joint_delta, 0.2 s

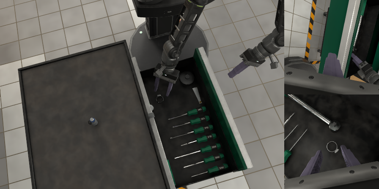R joints -54 78 -53 121 -62 -13 -48, 489 -210 719, 33 -27 -91, -64 -77 0, 53. L joints 4 45 -13 101 49 44 -53, 541 112 819, 12 -66 -74, -4 -75 66, 0. Torso joints 562. Camera 938 -365 1954, -35 4 -94, 27 96 -6

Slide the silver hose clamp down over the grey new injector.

R511528499482516488496500
